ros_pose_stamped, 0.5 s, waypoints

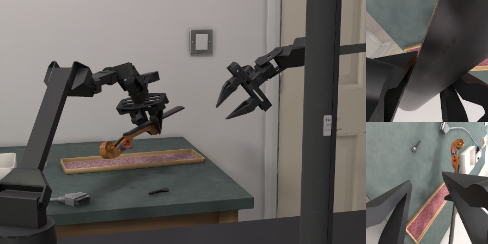R 413 -39 202, 2 76 -65, 1 65 76, 40. L 589 111 124, 27 -45 -85, 65 74 -18, 26. Camera -1058 425 461, 96 -23 -18, -24 -97 -1
right_pose: {position: {x: 0.4127, y: -0.0386, z: 0.2019}, orientation: {x: 0.009, y: 0.908, z: 0.418, w: 0.008}}
right_gripper: {position: 0.0399}
left_pose: {position: {x: 0.5885, y: 0.1110, z: 0.1239}, orientation: {x: 0.320, y: 0.908, z: -0.172, w: 0.208}}
left_gripper: {position: 0.0262}

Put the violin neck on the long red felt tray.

left_pose: {position: {x: 0.6205, y: 0.1250, z: 0.1152}, orientation: {x: 0.544, y: 0.795, z: -0.072, w: 0.260}}
left_gripper: {position: 0.0162}
